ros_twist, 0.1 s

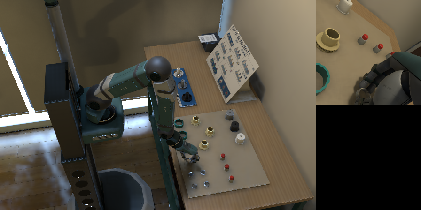R 439 -163 49, 0 0 -100, 90 -43 0, 18, tips 15 29 124, 24 61 126, 6 64 125. Base. Camera 120 -1072 1434, 13 68 -72, 98 -20 -1

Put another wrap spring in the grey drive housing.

twist: {linear: {x: 0.097, y: 0.171, z: 0.111}, angular: {x: -0.01, y: 0.00, z: 0.48}}
gripper: {position: 0.003}
thumb: {thumb_x: 0.000, thumb_y: 0.000, thumb_z: 0.000}
index: {index_x: 0.000, index_y: 0.000, index_z: 0.000}
middle: {middle_x: 0.000, middle_y: 0.000, middle_z: 0.000}
cmd_vel: {linear: {x: 0.000, y: 0.000}, angular: {z: 0.00}}
